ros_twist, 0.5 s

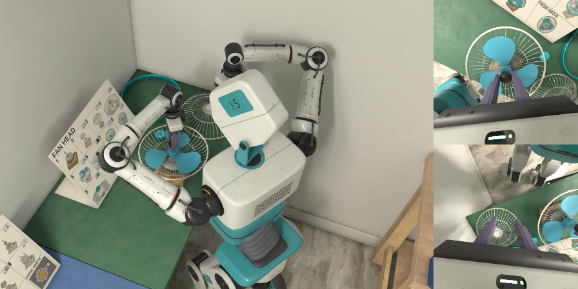R 388 -181 233, 0 0 -100, -4 100 0, 52. L 383 95 192, 0 0 -100, 94 -34 0, 34. Base. Camera -561 710 1622, 46 -41 -79, -62 -79 5

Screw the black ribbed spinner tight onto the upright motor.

right_twist: {linear: {x: 0.000, y: 0.000, z: 0.000}, angular: {x: 0.00, y: 0.00, z: 0.00}}
right_gripper: {position: 0.052}
left_twist: {linear: {x: 0.000, y: 0.001, z: -0.016}, angular: {x: 0.02, y: -0.01, z: 0.00}}
left_gripper: {position: 0.000}
cmd_vel: {linear: {x: 0.000, y: 0.000}, angular: {z: 0.000}}
